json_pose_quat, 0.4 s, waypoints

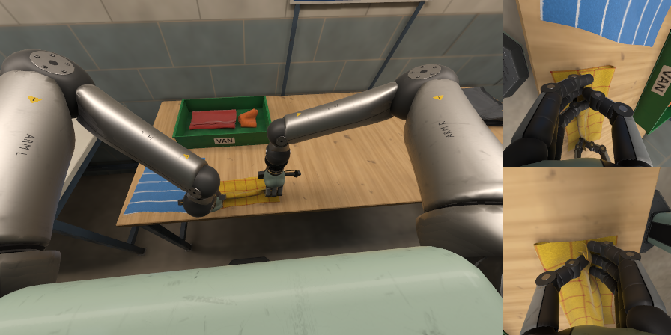R 443 -118 21, -3 -1 -100, -100 0 3, 1, tips 0 -7 141, 23 9 145, 0 12 145, -23 9 145. L 418 109 55, 48 0 -88, 88 -1 48, 0, tips 0 1 142, 23 0 143, 0 -13 149, -23 0 144. Base. Head -5 55. Camera 127 -7 653, 57 -5 -82, -9 -100 0
{"right": {"position": [0.443, -0.118, 0.021], "rotation": [0.013, 0.707, -0.707, -0.006], "gripper": 0.001, "thumb": [0.000, -0.007, 0.141], "index": [0.023, 0.009, 0.145], "middle": [0.000, 0.012, 0.145], "ring": [-0.023, 0.009, 0.145]}, "left": {"position": [0.418, 0.109, 0.055], "rotation": [0.171, 0.689, 0.682, 0.176], "gripper": 0.000, "thumb": [0.000, 0.001, 0.142], "index": [0.023, 0.000, 0.143], "middle": [0.000, -0.013, 0.149], "ring": [-0.023, 0.000, 0.144]}, "base": [0.000, 0.000, 0.000], "head": [-0.088, 0.961]}

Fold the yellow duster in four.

{"right": {"position": [0.447, -0.118, 0.036], "gripper": 0.000, "thumb": [0.000, -0.003, 0.141], "index": [0.023, 0.007, 0.145], "middle": [0.000, 0.008, 0.145], "ring": [-0.023, 0.007, 0.144]}, "left": {"position": [0.424, 0.110, 0.064], "rotation": [0.153, 0.693, 0.686, 0.158], "thumb": [0.000, -0.007, 0.138], "index": [0.023, -0.001, 0.144], "middle": [0.000, 0.001, 0.143], "ring": [-0.023, 0.000, 0.143]}}
